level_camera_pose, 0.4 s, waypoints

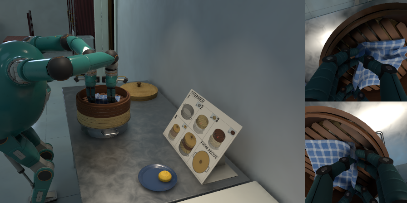R -182 558 1204, 0 100 9, 6 9 -99, 0, tips 0 -9 144, 12 6 145, -12 6 145. L -285 560 1201, -1 100 8, -7 -8 99, 0, tips 0 12 145, 12 -2 145, -12 -1 145. Base. Camera 764, 2 42 91, 100 -6 0
R454639551500600509506509401000t500500500i500500500m500500500 L429640550499600508493492599000t500500500i500500500m500500500 B500500500

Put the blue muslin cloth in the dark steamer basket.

R454639551500600509506509401013t500492501i500510501m500511501 L429640550499600508493492599012t500505500i500486501m500485501
